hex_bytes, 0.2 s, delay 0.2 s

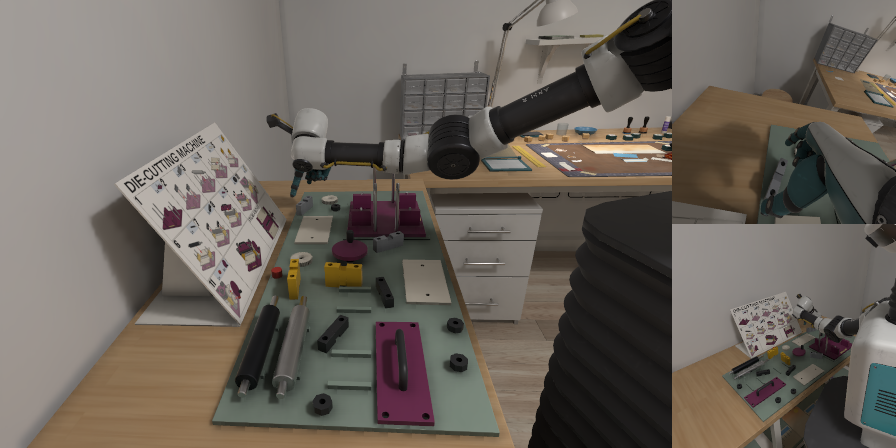R -107 374 1009, -34 93 11, 36 2 93, 58, tips 15 -3 125, 15 96 125, 6 44 74, -10 40 66, -22 40 59. Base. Camera 455, -2 44 90, 100 4 0

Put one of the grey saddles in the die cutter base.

7F9802807800800800639800800800800800800800800800800800800800800800800800800
